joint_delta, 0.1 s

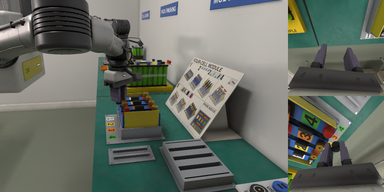R joints 107 44 -110 122 96 -77 119, 431 -174 915, -1 0 -100, -69 -73 1, 21. L joints 106 47 -98 116 102 -89 56, 460 199 989, 0 0 -100, -20 -98 0, 46. Torso joints 230. Base. Camera 413 -902 1164, 15 94 -32, 99 -15 2

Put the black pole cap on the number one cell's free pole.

R499408525459526502548490
